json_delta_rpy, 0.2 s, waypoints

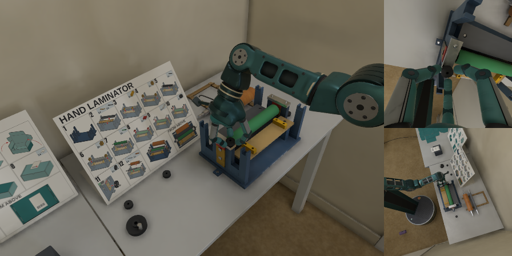R 460 298 157, 5 -13 -99, 32 -94 14, 29, tips 0 -24 152, 19 11 151, -18 11 152. Base. Camera -73 472 695, 75 -9 -66, -18 -98 -7

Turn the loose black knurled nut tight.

{"arm": {"position": {"x": 1.8, "y": 0.9, "z": -0.5}, "rotation": {"roll": 0.0, "pitch": 0.2, "yaw": 29.0}, "grip": 0.21, "thumb": {"thumb_x": 0.0, "thumb_y": 0.7, "thumb_z": -0.1}, "index": {"index_x": 1.5, "index_y": 1.0, "index_z": 0.5}, "middle": {"middle_x": -2.5, "middle_y": 1.5, "middle_z": 0.5}}, "base": {"forward": -0.1, "left": 0.0, "turn_left": 0.0}}
